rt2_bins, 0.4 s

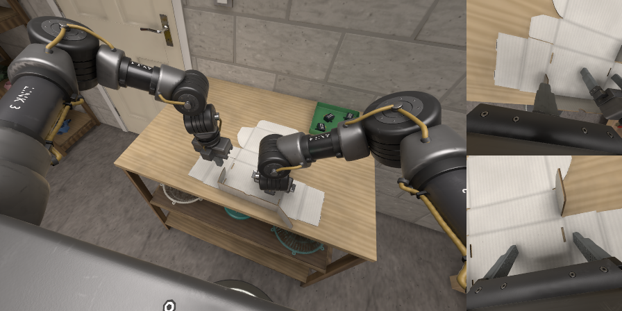R 524 -16 18, 47 -5 -88, -11 -99 0, 110. L 508 175 93, 10 -15 -98, -15 -98 14, 0. Base. Head 15 52. Camera 119 20 666, 59 16 -79, 27 -96 0

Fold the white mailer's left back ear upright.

0 128 128 128 128 128 128 0 150 141 119 136 133 128 255 128 128 128 128 128
